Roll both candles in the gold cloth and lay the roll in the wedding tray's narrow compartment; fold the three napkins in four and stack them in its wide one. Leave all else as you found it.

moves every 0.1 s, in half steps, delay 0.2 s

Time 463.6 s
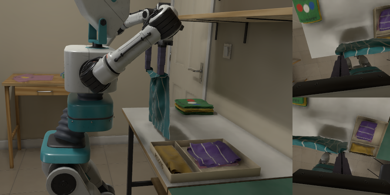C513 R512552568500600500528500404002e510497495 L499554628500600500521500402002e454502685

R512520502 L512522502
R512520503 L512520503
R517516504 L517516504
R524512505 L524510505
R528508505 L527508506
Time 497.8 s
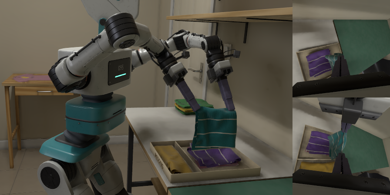C513 R546573507555576465508454412003e477504465 L578573510528586458508454411002e541515612

R525512467487484495500 L524508485488482497500
R524518474490490498500 L522512486490490498500
R522526482 L522518486494498501500
R524530485496502502500 L524520485496502502500
R522528486 L520518487497502503500
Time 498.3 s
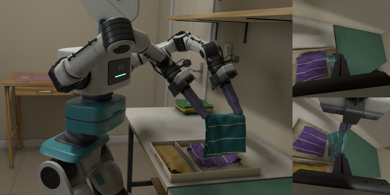C513 R553577499562570465519444419003e475508459 L584575506538580454519444419002e542516611

R512516493 L512510493
hold
hold
L500500500
hold
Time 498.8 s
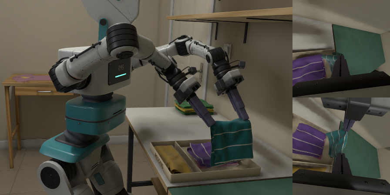C513 R557582496561570464518443420003e478511460 L588579503536580451519443420002e543521608

hold
hold
hold
hold
hold
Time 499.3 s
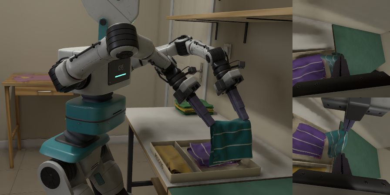C513 R557582496561570464518443420003e478511460 L588579503536579452519443420002e543521608

hold
hold
hold
hold
hold
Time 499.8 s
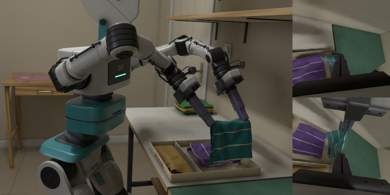C513 R557582496561570464518443420003e478511460 L588579503536580452519443420002e543521608

hold
hold
hold
hold
hold
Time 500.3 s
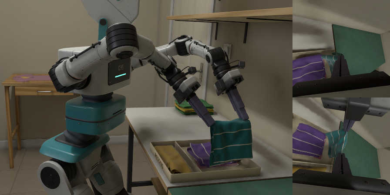C513 R557582496561570464518443420003e478511460 L588579503536580452519443420002e543521608

R501510502499500503500 L500508500499504503500
R502518504500502504500 L499514503499506507500
R502524504500504504500 L502520504500506509500
R502524504500504504500 L502520504500506509500e503508501
R500522504501502506500 L499518503499506507500e504510500
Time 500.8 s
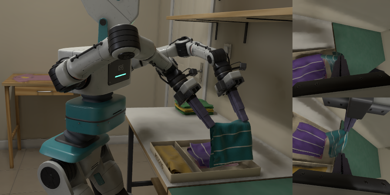C513 R557585496559571463519443420003e479511461 L588581504532580450518443420002e544522609

R498520505501502506500 L498516505501504506500
R497514514 L497514514501502506500
R495510524501502502500 L494508522500502504500
R493504529502504504500 L492508527
R492504527 L493508529501502502500
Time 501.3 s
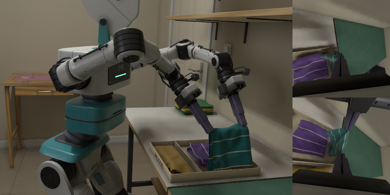C513 R556590500555574462519444419003e484514465 L588585507525582449519444419002e545526612

R494506527499502503500 L493508529502502504500
R492506527499502503500 L493506529502502504500
R493504529500502504500e511494526 L495508528502502504500
R495504528 L494508527500502504500
R494508527 L493510525
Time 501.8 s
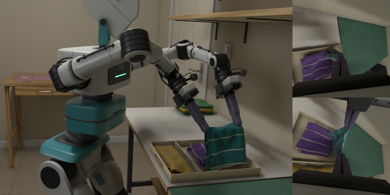C513 R554591507552576460519445419003e488514471 L586587515522583449519445418002e546527619

R493510525 L493512525499502503500
R494510522499500503500 L494516522499502503500
R496512521 L496516521497502503500
R495512524498502501500 L494514522
R494510522 L496512521498502501500
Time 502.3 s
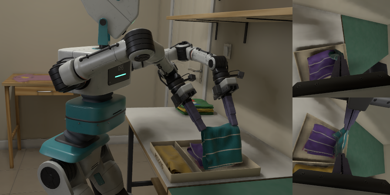C513 R553593513550577460519445419003e490514476 L584591520519583448519445419002e546529625

R497506512498500501500 L497508514
R499504503 L500504504
hold
hold
hold
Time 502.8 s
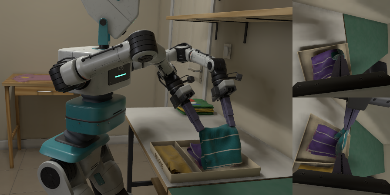C513 R552596517550576459519444419003e492515481 L584593524518583447518444419002e545531630

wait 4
R503484488500498496500 L502484488500496496500e497478488
R505470476501496493500 L505466476500492491500
R504464470503494492500 L502458471503492488500
R505464472503494492500 L506460473503490488500
R506466473502494490500 L506460473503490488500
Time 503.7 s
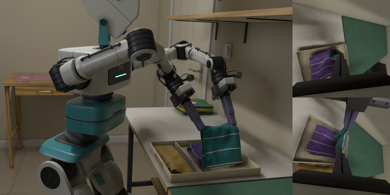C513 R553591514553575460519444419003e489512475 L584588521523582448519444420002e545525626

R505466472500494491500 L505462472502492488500
R507478471502500495500 L507476466500498491500
R507492471503506497500 L510492463502504495500
R509498470501508497500 L509502461501506497500
R507498471501506497500 L508502459500506496500
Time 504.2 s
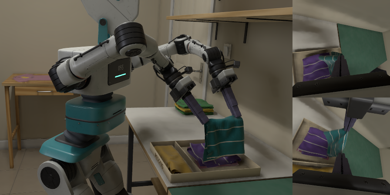C513 R554584507560572464518445419003e483510467 L586580514534581452518444419002e544520619

R507498471501506497500 L509500461500506496500
R507498471501508497500 L509498461500508496500
R507498471501508497500 L509500461500508496500e496500460
R505498472501508497500 L508500464502506495500e494500461
R503498481 L503498477
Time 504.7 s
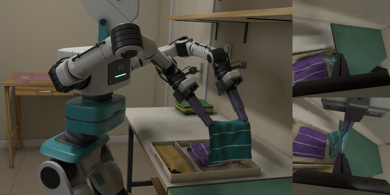C513 R556583499559571461511445417003e481511464 L588580503533580451511445417002e544523608

L501500493
hold
R501500502
hold
hold
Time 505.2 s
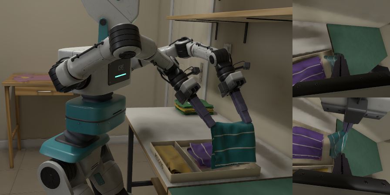C513 R557583495558571459507446416003e480511462 L589580498534580451508445417002e543523603

hold
hold
hold
hold
hold
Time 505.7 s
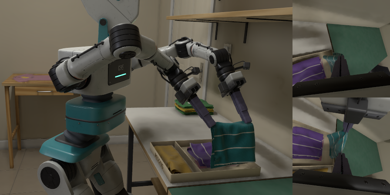C513 R557583495558571459507446416003e480511462 L589580498534580450508445417002e543523603

hold
hold
hold
hold
hold
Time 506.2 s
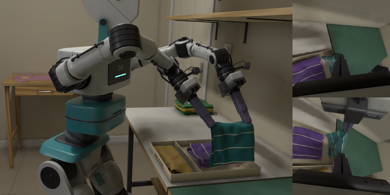C513 R557583495558571459508446416003e480511462 L589580498534580451508445417002e543523603

hold
hold
hold
hold
hold
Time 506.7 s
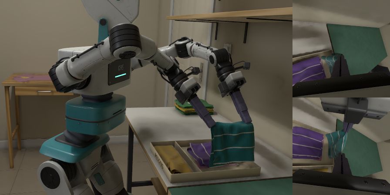C513 R557583495558571459508446416003e480511462 L589580498534580451508445417002e543523603

hold
hold
hold
hold
R500512500499502503500 L500518500499504507500
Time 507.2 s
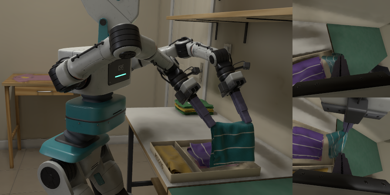C513 R557583495558571459508446416003e480511462 L589580498534580451508445417002e543523603

R501524502499504507500 L503536501499510513500
R502532504498506510500 L503546503498510516500
R499528503500506509500 L501540502497510514500
R498516501501504506500 L501524502500506509500
L500508500
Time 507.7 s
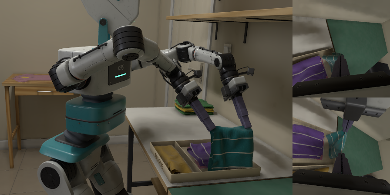C513 R557587495554573457508445417003e483513464 L590586498525582448508445417002e545529602

hold
R499500503
hold
hold
hold
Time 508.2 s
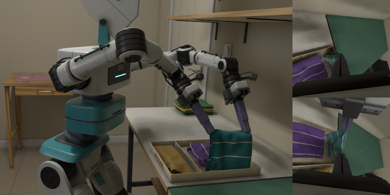C513 R557589495551574457508446416003e484514465 L590589498520583448508445417002e545532602

hold
hold
hold
hold
hold
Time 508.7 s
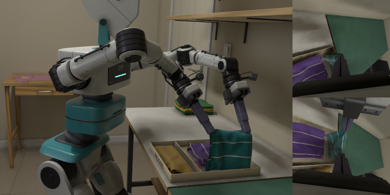C513 R557589495551574457508446416003e484514465 L590589498520583448508445417002e545532602

R497502512498500501500 L496500517
R493504525499498503500 L493502534499498503500
R493504534500496504500 L493502540500496504500
R495504533500496504500 L493502538500496504500
R493506529499498503500 L490504537500496504500e503492536
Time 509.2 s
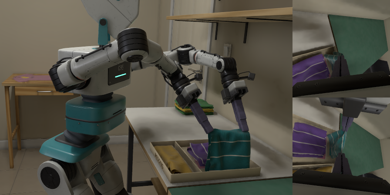C513 R556590499551575457509445417003e485514467 L589589503520583447509445417002e546531606

R491506530499498503500 L491504539500498504500e501490537
R492506532500496504500 L491502539500498504500
R494506531500496504500 L493502538500496504500
R495508528499496503500 L493506534
R493510525498496501500 L493510529499498503500
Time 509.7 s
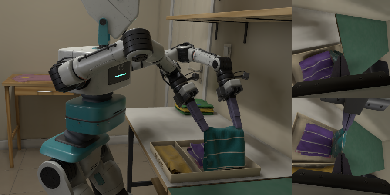C513 R554591508549576458514445417003e489514473 L586590513518583448514445417002e546530617

R494512522498496501500 L495512528499498503500
R495514524498496501500 L495512528499498503500
R495514524498496501500 L493512529499496503500
R494512522498496501500 L492510527497496503500
R497508512 L496506515
